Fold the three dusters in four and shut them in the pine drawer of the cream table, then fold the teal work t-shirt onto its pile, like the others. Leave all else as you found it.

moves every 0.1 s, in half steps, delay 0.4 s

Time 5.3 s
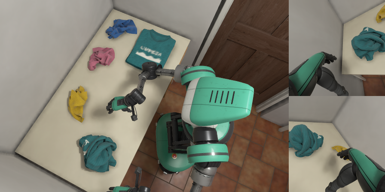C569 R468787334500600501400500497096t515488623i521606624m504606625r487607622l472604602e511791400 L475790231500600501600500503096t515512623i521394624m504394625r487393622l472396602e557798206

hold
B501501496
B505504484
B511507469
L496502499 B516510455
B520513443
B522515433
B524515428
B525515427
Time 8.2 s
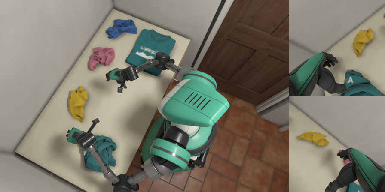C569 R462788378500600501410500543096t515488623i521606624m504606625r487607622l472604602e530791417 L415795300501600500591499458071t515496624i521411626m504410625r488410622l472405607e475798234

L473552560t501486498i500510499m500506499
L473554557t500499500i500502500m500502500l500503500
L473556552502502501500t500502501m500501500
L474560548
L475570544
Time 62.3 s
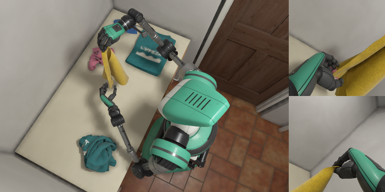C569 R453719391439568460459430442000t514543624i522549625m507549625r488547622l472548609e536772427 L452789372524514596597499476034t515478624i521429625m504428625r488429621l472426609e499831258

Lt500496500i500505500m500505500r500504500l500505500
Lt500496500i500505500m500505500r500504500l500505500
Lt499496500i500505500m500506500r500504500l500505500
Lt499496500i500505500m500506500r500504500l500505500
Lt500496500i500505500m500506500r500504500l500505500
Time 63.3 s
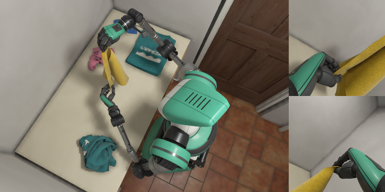C569 R453719391439568460459430442000t514543624i522549625m507549625r488547622l472548609e536772427 L452789372524514596597499476008t515467624i521443626m504444626r488441621l472442609e499831258

Lt500496499i499502500r500506500
Lt502481493i498509496m501506497
Lt504468485i498517492m501509495
Lt505461479i498521490m501511494
hold
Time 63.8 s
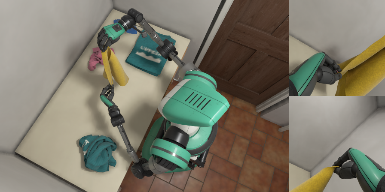C569 R453719391439568460459430442000t514543624i522549625m507549625r488547622l472548609e536772427 L452789372524514596597499476000t515463625i522449625m504451626r488448621l472450609e499831258

hold
Li498522489
Lt505463480i497523489m502511494
hold
hold
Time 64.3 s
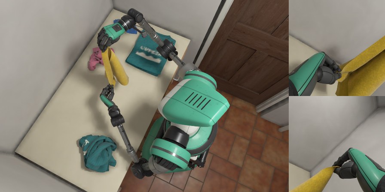C569 R453719391439569460459430442000t514543624i522549625m507549625r488547622l472548609e536772427 L452789372524514596597499476000t515461625i521449626m503453625r488453621l472451609e499831258

Lt505462480
Lt505462479
hold
hold
hold
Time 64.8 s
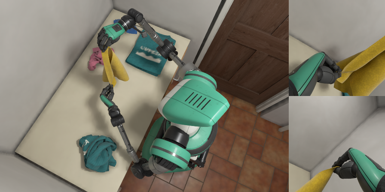C569 R453719391439569460459430442000t514543624i522549625m507549625r488547622l472548609e536772427 L452789372524514596597499476000t515459624i522451625m504452625r488453621l472451609e499831258

hold
hold
hold
hold
hold
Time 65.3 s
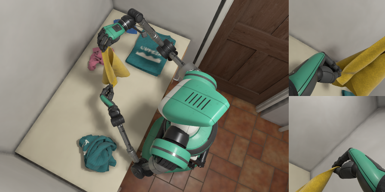C569 R453719391439569460459430442000t514543624i522549625m507549625r488547622l472548609e536772427 L452789372524514596597499476000t515458624i522451625m504452626r488453621l472451609e499831258

hold
R502502507498502499500 L495498494496500505500
R502506514498506496500 L490494487491500508500
R503512522496512495500 L482490481486500512500
R504516525498514493500 L477488478482500517500
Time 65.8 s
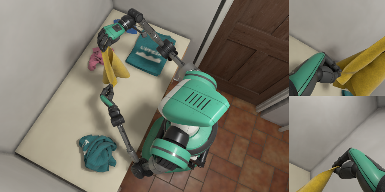C569 R453719391439569460459430442000t514543624i522549625m507549625r488547622l472548609e536772427 L452789372524514596597499476000t515458624i522451625m504452626r488453621l472451609e499831258

R504518528496516492500 L474488475482500521500
R504520528496516492500 L474486475482500521500
R504522528496516492500 L475484476481500518500
R504520525496516492500 L476482479481500518500
R502524524494516491500 L477482480480500520500
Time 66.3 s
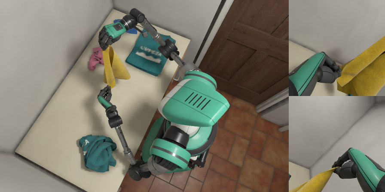C569 R454721396438570463452430447000t514543624i522549625m507550625r488547622l472548609e539774429 L448788369522525594597506476000t515458624i522451625m504452626r488453621l472451609e494827255

R503526522494516491500 L477480480480500520500
R502528524496516492500 L476478482481500518500
R502528521496516492500 L476478485481500518500
R500530520496516492500 L476478485480500520500
R500530520496516492500 L479476484480500520500
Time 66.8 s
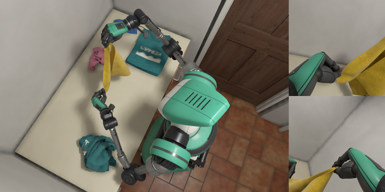C569 R454726402439573469441432457000t515543624i522549625m507550625r488547622l472548609e545777432 L442785363517542589595518474000t515457624i522451625m504452626r488453621l472451609e485819250

R501530518496516492500 L481474486481500518500
R500530517496516492500 L481474488481500518500
R500532517496516492500 L480474490480500520500
R498532516496516492500 L480472490480500520500
R498534513494516491500 L482472491481500518500
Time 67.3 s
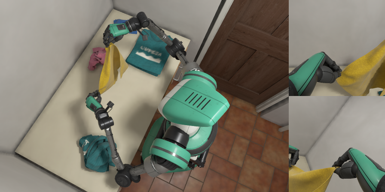C569 R455734409440576475431435470000t515543624i522550625m507550625r488547622l472548609e551780435 L435780358507559580591529470000t515457624i522451625m504452626r488453621l472451609e477810248

R497534510494516491500 L480472493481500518500
R497536510496516492500 L484472495480500520500
R496534509496516492500 L484472498480500520500
R495536506496516492500 L486470499480500520500
R494536505496516492500 L486470499483500520500
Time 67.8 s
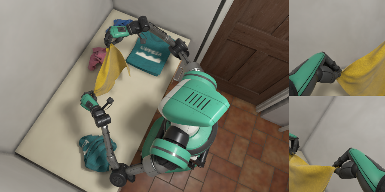C569 R454744414443579480422440485000t515543624i521550625m507550625r488547622l472548609e557783436 L429773355495574567584540463000t515457624i522451625m504452626r488453621l472451609e470801249

R494536505496516492500 L484470501483500520500
R493536502496514492500 L486472502481500518500
R496530502496512492500 L490476503484500515500
R496522502498510493500 L495482504489500512500
L497490500
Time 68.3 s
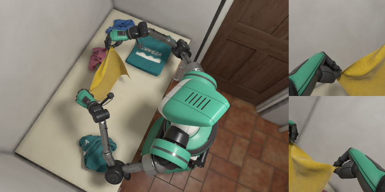C569 R453754416446583485416445499000t515543624i521550625m507550625r488547622l472548609e560785436 L424766354481583553576547455000t515457624i522451625m504452625r488453621l472451609e465793253

R498502499
hold
hold
L500500500499500502500
hold
